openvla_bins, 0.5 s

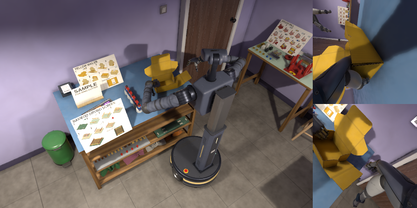R 354 -357 2201, -7 64 77, -72 -57 41, 96, tips 15 -12 123, 21 106 124, 5 106 125, -12 107 121, -28 105 102. L -19 -178 2255, -27 9 96, -91 31 -28, 6, tips 13 -37 124, 21 -57 125, 4 -59 125, -12 -59 122, -27 -58 109. Base. Camera 2397, 0 -67 -74

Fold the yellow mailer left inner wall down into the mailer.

128 128 128 128 128 128 255 128 128 128 128 128 128 128 128 128 128 128 128 128 128 128 128 126 126 128 128 128 0 127 130 129 128 127 128 128 128 128 128 128 128 128 128 128 128 128 128
